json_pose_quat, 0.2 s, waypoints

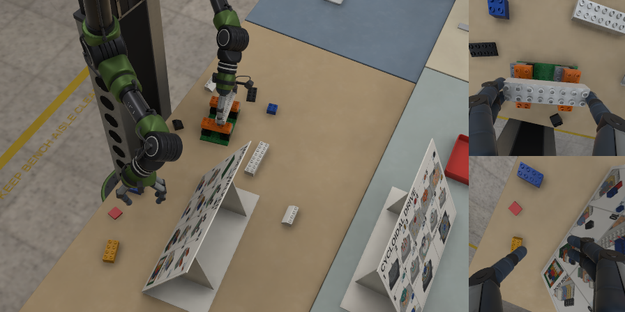R 278 -382 163, 0 0 -100, 68 74 0, 63, tips 0 -40 145, 12 40 146, -12 40 146. L 234 63 108, 0 -1 -100, 34 -94 1, 122, tips 0 69 146, 12 -70 146, -12 -70 146. Base. Camera 941 -926 1536, -32 48 -82, 81 58 2
{"right": {"position": [0.278, -0.382, 0.163], "rotation": [0.001, -0.363, -0.932, 0.002], "gripper": 0.063, "thumb": [0.000, -0.040, 0.145], "index": [0.012, 0.040, 0.146], "middle": [-0.012, 0.040, 0.146]}, "left": {"position": [0.234, 0.063, 0.108], "rotation": [0.004, 0.985, 0.172, 0.001], "gripper": 0.122, "thumb": [0.000, 0.069, 0.146], "index": [0.012, -0.070, 0.146], "middle": [-0.012, -0.070, 0.146]}, "base": [0.000, 0.000, 0.000]}

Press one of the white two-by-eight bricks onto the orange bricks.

{"left": {"position": [0.234, 0.062, 0.106], "rotation": [0.006, 0.985, 0.172, 0.002], "gripper": 0.107, "thumb": [0.000, 0.029, 0.149], "index": [0.012, -0.036, 0.151], "middle": [-0.012, -0.037, 0.151]}}
